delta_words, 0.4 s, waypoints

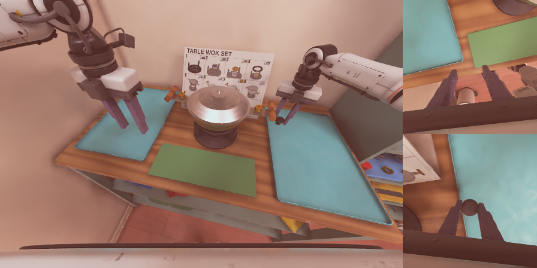R 350 418 433, 0 100 0, 88 1 -48, 36. L -199 288 271, 0 100 0, 96 0 -29, 58. Base. Head 0 50. Camera 494, 0 77 64, 100 0 0

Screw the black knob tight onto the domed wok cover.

R left 11 up 142 cw 10 close 36 L right 0 B500500500
